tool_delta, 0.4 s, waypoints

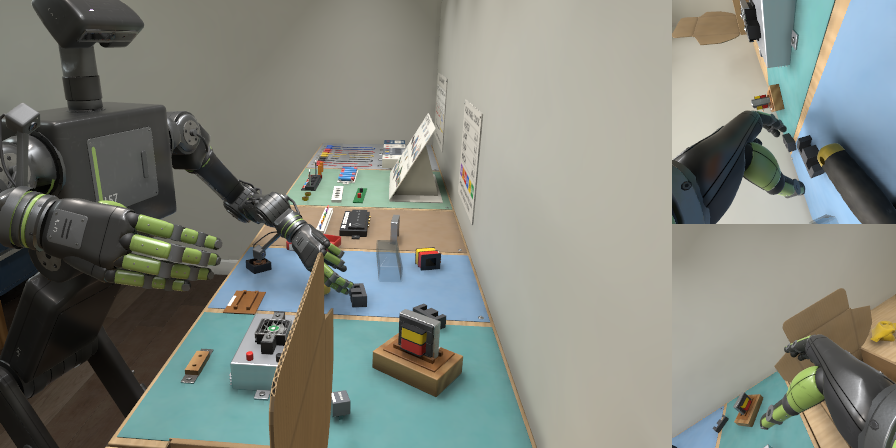R -174 215 566, 70 41 58, 67 -11 -74, 96, tips 15 -12 123, 21 106 124, 4 106 125, -13 107 122, -28 104 102. L 16 489 1055, 82 57 7, -8 -1 100, 82, tips 15 2 125, 24 -95 125, 7 -95 125, -10 -40 66, -22 -39 59. Base. Camera 551, 0 33 94, 100 0 0

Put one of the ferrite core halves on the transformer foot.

R500500500500500500500 L522503541500500499499t500500500i500501500m500500500l500500500 B500500500
